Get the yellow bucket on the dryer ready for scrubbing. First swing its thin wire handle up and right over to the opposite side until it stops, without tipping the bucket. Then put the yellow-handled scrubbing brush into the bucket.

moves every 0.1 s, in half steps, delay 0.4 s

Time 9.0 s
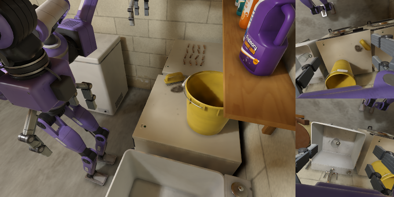C543 R447578315500600500528500596128e366540320 L480576476500600500528500596128e426537537

hold
R502508499 L502508499
R504526499501500502500e507530491 L504524499501500502500e508522499
R504544499e513556483 L504542499e515546501
R504554499e509570478 L504552499e517560507
R500546500e504564482 L500548500e512556509
R496542501e503560484 L496542501e509554507
R494536502e504556488 L496536501e508550506
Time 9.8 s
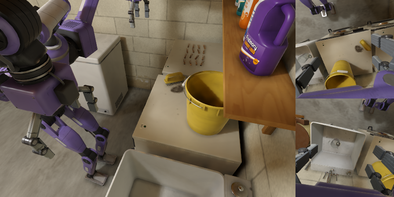C543 R447582315499600500528500596128e367542320 L480580476499600500528500596128e426538536

R498528501e503550490 L498530501e505546502
R498518501500500500500e503540497 L498518501500500500500e502536499
R498504501 L496504501
hold
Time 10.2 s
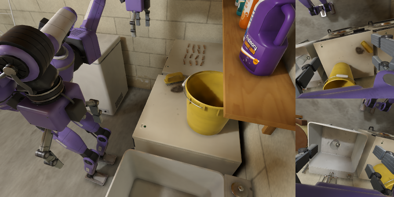C543 R447592315499600500528500596128e368557315 L480590476499600500528500596128e430551538

hold
R500502500500500500500 L502502499500500500500
hold
R504504501499498496494
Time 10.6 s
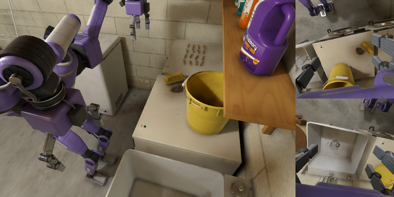C543 R447595315500600500528500596128e369565314 L479593476500600500528500596128e430559538

R510506505495494493500
R519512510493488486488
R529518515488484479500
R536522517487480475490
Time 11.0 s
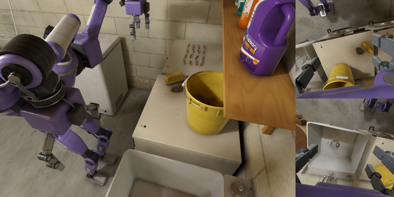C543 R447595315500600500528500596128e369565314 L480593476500600500528500596128e430559538

R540522518487478475500
R540522518487478475493
R540522518486480473500
R538522518486480473494
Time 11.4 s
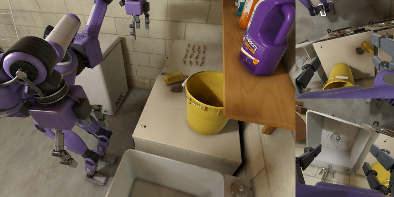C543 R452598318513599493519504598114e367568312 L480593476500600500528500596128e430559538

R538522518486478473500
R539522520486478473494
R541522520486478473500
R541522521487478475494
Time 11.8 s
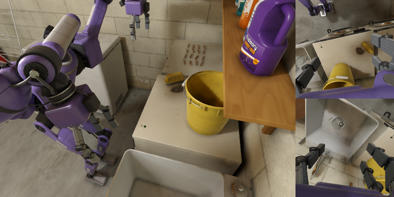C543 R461603322533593487505513599101e365575307 L480593476500600500528500596128e430559538

R540522522487478475500
R539522520487478475494
R539522520487478475500
R540522522487478475494
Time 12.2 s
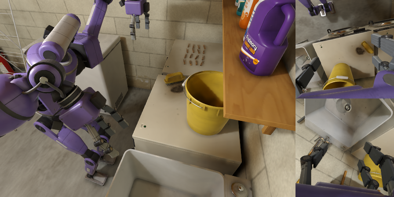C543 R470608327556582484490525596084e365586302 L480593476500600500528500596128e430559538

R540522524486476473500
R540522522486476473494
R538520523487478475500
R538520523487478475494
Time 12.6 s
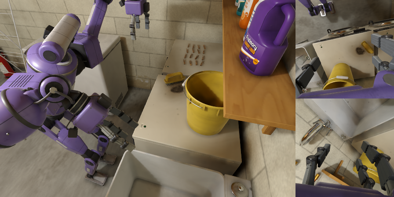C543 R478612331570570486482536591076e365593299 L480593476500600500528500596128e430559538

R536520523485478476500
R534520524485476476495
R532520525486476477500
R531522521486476477494
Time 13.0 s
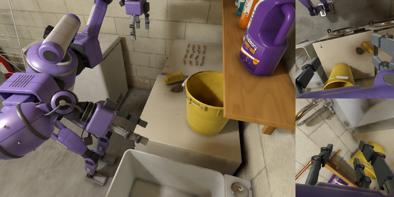C543 R487616336584553493475550583064e365601297 L480593476500600500528500596128e430559538

R529520522486476477500
R530520524484476478494e509534495
R530520524484476478500
R528522526484476478500
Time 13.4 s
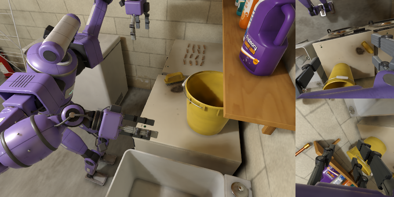C543 R494621342593537504471564572052e365607296 L480593476500600500528500596128e430559538

R528522526482478479500
R529522528482478479500
R530520532480476479500
R532522531480478479500
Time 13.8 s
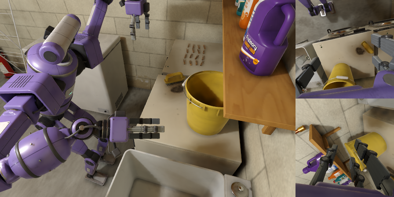C543 R500625347596523518471576558042e367615295 L480593476500600500528500596128e430559538

R532522531480478479500
R531524534480478479500
R531522534480478479500
R532524535478480480500
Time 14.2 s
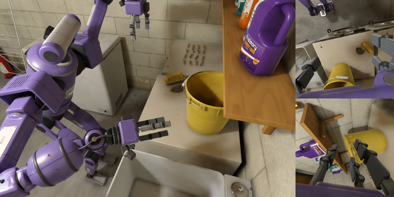C543 R507629354594511532476588541042e373627294 L480593476500600500528500596128e430559538

R532524535478480480500
R532524535479478482500
R532522535477478483500
R528520532479482484500
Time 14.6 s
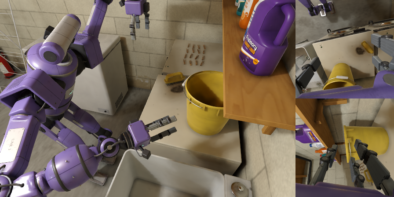C543 R514635362589502546485596523042e382634296 L480593476500600500528500596128e430559538

R521516524483486489500
R514510514489490493500
R505504507494496496500
hold
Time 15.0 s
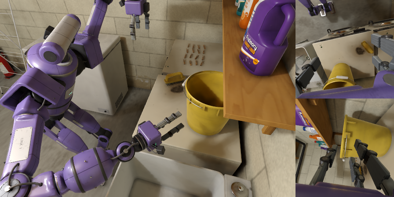C543 R521640370580499560498600505042e393635298 L480593476500600500528500596128e430559538

hold
hold
R521498516501500502477
R539496533
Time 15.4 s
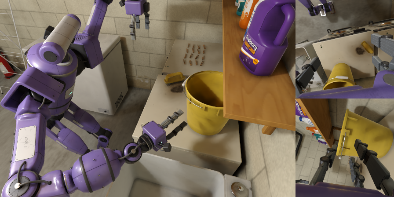C543 R523642373576499565503600498042e399634299 L480593476500600500528500596128e430559538

R551496543500498500500
R552498545
R546498539
R537498532
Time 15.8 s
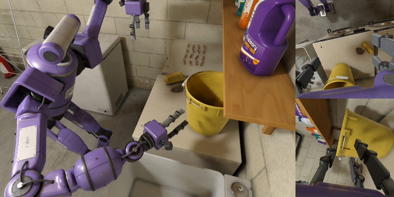C543 R526641375576499565502600499041e401634300 L479593476500600500528500596128e430559538

R528500524
R522498520500500500500
R518500515
R513500512
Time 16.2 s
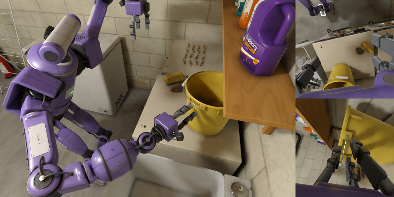C543 R536641384576499566502600499019e414636305 L480593476500600500528500596128e430559538

R506500506
hold
hold
R500500500500500500481
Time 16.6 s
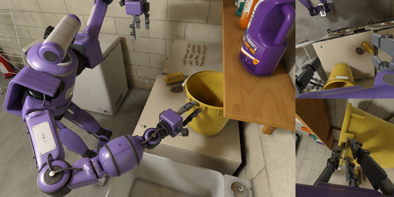C543 R541641388575499566502600499019e420636308 L480593476500600500528500596128e430559538

hold
hold
hold
hold
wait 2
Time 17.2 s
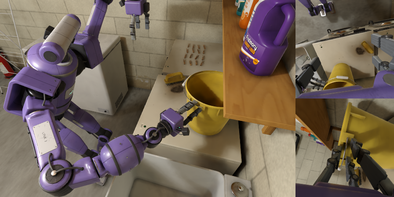C543 R542641389576499566502600499018e421636309 L480593476500600500528500596128e430559538

hold
hold
hold
R500498500505500507500
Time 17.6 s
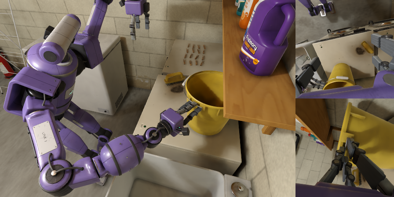C543 R542641389576499566502600499003e421636309 L480593476500600500528500596128e430559538

R502494499510500516500
R501492497516500522500
R501490497520500527500
R502490499523500530500
R502490499523500530500
R504490499523500530500
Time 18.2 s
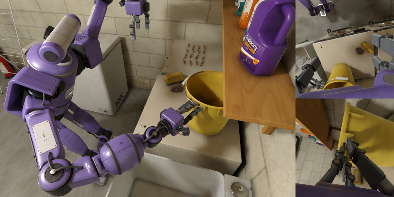C543 R542640389575501566497600502003e421633308 L480593476500600500528500596128e430559538

R503490497523500530500
R505492496523500530500
R505492496523500530500
R505492496522502532500
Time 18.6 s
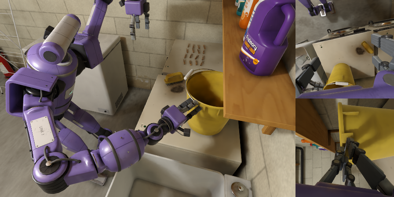C543 R542638388574507566475595518003e422622308 L479593476500600500528500596128e430559538

R507494495522502532500
R507494495523500530500
R509496495523500530500
R509496495524500532500
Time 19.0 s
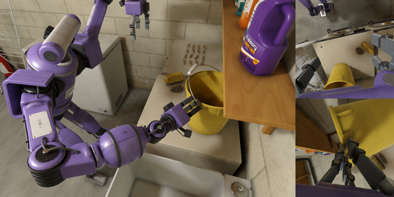C543 R543635388572512568454583533003e424611309 L479593476500600500528500596128e430559538

R509496495522500532500
R509498495521502531500e516466520
R509500495521502531500
R509500495524500532500
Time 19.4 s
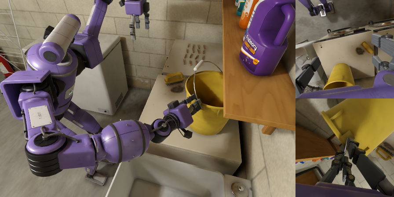C543 R544633387568517571437563545003e427600313 L479593476500600500528500596128e430559538

R511502494524500532500
R511502496521500531500
R511496496521500531500
R509496495521500529500
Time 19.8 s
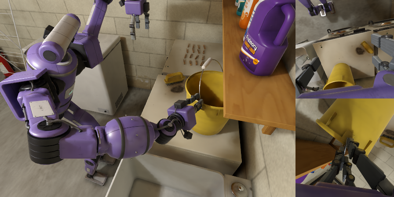C543 R546632385564521574425538554003e430593317 L479593476500600500528500596128e430558538

R506498498513500519500
hold
hold
R500500500500500500500
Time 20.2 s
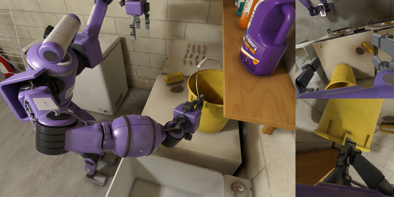C543 R548632384559523578419510558000e434590321 L480593476500600500528500596128e430559538

hold
hold
hold
hold
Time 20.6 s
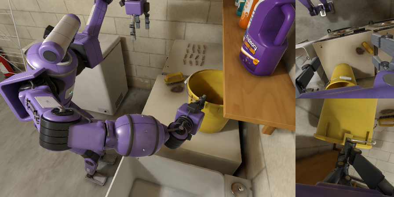C543 R549631383557523579419499559000e435589323 L480593476500600500528500596128e430559538

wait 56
R493498498495500493525
R486496496489502487529
R479494495485502482500
R475490494481502475534
R473494495478502474500
R473496497478502474517
R473498497479502471500
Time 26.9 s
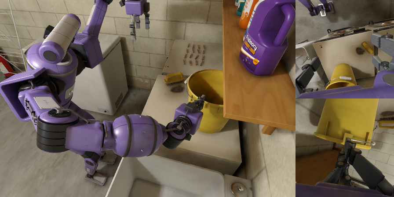C543 R548631383559523578419505559000e433589321 L480593476500600500528500596128e430559538

R473500497479502471500
R472500499478502474500
R475502500478502474500
R475504502480502473500
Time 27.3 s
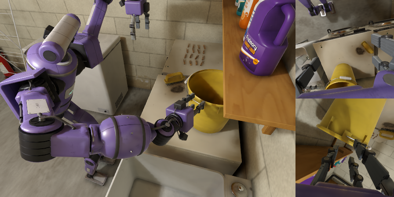C543 R542630382564523573424530558039e425589315 L480593476500600500528500596128e430559538

R477506502480502473500
R479508501478500474500
R479510501477500472500
R480510503479502471500
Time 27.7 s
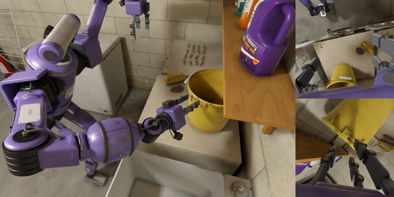C543 R536630382570521568434554552039e418594309 L480593476500600500528500596128e430559538

R481512500480502473500
R484512502478502474500
R484512503478502474500
R486516503477500472500
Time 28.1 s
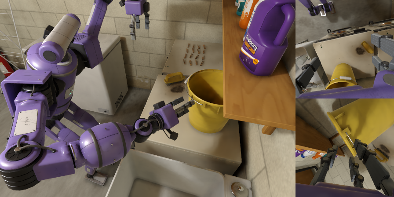C543 R531631382575517564448575542039e412604304 L480593476500600500528500596128e430559538

R488516502477500472500
R491518503480502473500
R492516503480502473500
R494518500478500474500
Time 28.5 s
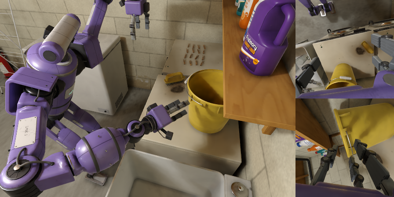C543 R527634383579512560465589529039e408617301 L480593476500600500528500596128e430559538

R496518501478500474500
R498516501484500478500
R500510500488502485500
R500504500493502492500
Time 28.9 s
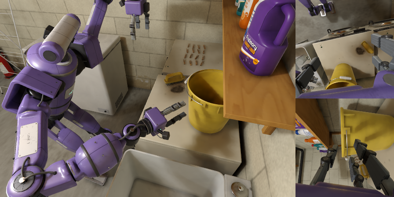C543 R525638383581505558485598513039e405631301 L480593476500600500528500596128e430559538

hold
hold
hold
R520500514500498500480
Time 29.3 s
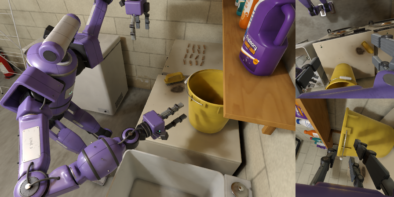C543 R525641383582500557501600499039e403640302 L480593476500600500528500596128e430559538

R537500527
R549498536
R551500535
R542498530
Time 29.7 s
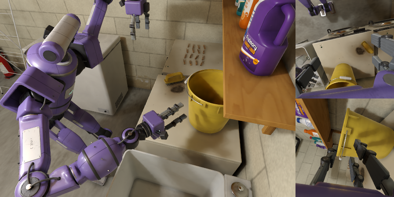C543 R525641383582499557502600498039e403641302 L479593476500600500528500596128e430559538

R534498524
R526500519
R522500515
R517500511
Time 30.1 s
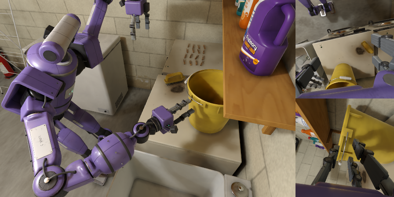C543 R535641391582499558502600498023e414641307 L480593476500600500528500596128e430558538

R514500510
hold
R503500501
R500498500500500500481
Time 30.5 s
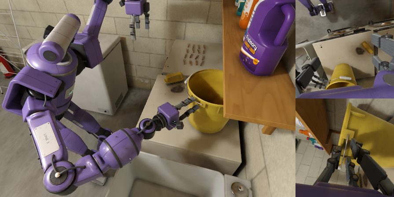C543 R541641395582499558502600498019e421641311 L480593476500600500528500596128e430559538

hold
R500500500
hold
hold
